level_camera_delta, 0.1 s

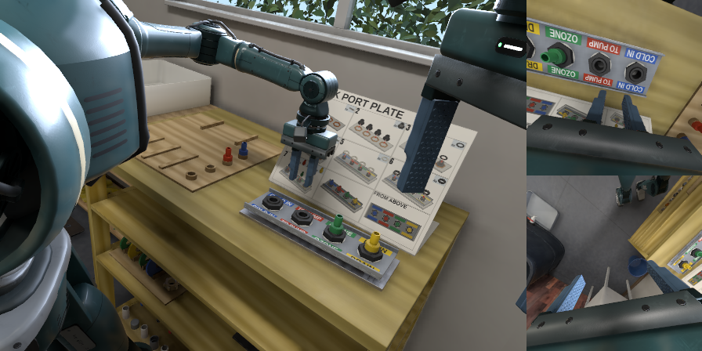R 148 117 193, 0 100 0, -21 0 98, 110. L 138 375 729, 1 100 0, -81 1 59, 30. Base. Camera 1341, 6 46 88, 99 -13 0

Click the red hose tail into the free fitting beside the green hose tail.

R500500500500500500500 L464504547500500500500 B500500500
